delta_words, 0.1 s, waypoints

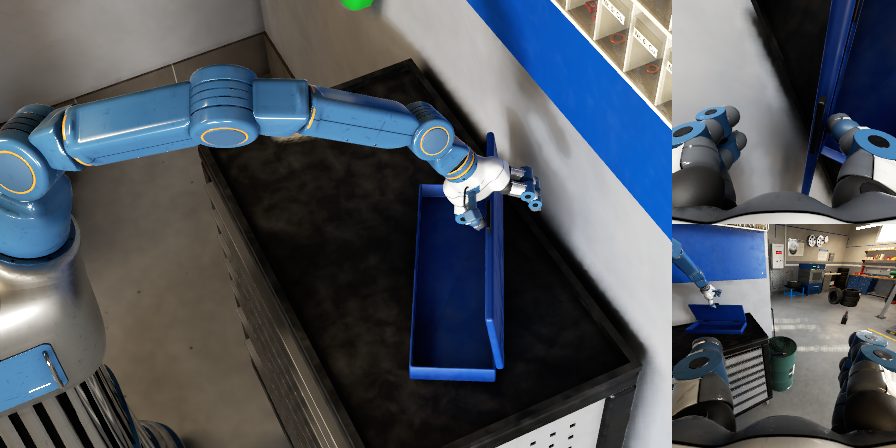R -650 1195 741, 99 9 -10, -10 4 -99, 115, tips 0 -72 116, 15 70 117, -15 70 117. L 157 1377 1172, 56 83 -1, -83 56 2, 80, tips 0 52 116, 15 -51 117, -15 -51 117. Camera 2557, -6 76 64, 100 8 0

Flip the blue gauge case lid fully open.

R right 0 L right 20 tipleft 1 close 1t500500500i500500500m500500500
